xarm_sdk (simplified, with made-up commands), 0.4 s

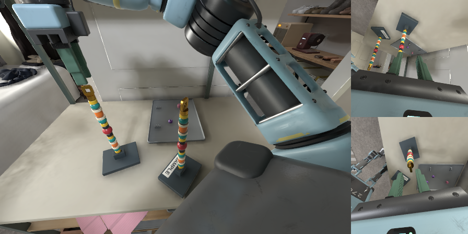R 533 -93 349, 0 0 -100, 90 -43 0, 30. L 592 108 294, -7 -67 -74, 100 -9 -1, 34. Base. Head -43 40. Camera 182 -57 464, 56 -52 -65, -68 -73 0
right.set_servo_cartesian([533.0, -92.6, 348.8, 179.9, -0.1, 64.6])
right.set_gripper_position(232)
left.set_servo_cartesian([591.7, 107.6, 294.3, -179.6, 42.5, 85.1])
left.set_gripper_position(259)
base.move(0.0, 0.0, 0.0)
head.move(-42.8, 40.3)

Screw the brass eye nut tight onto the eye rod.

right.set_servo_cartesian([467.5, -115.3, 351.8, 179.9, 0.0, 64.6])
left.set_servo_cartesian([591.6, 107.3, 294.2, -179.6, 42.5, 85.1])
base.move(-0.1, 0.0, 0.0)
head.move(-42.6, 40.3)
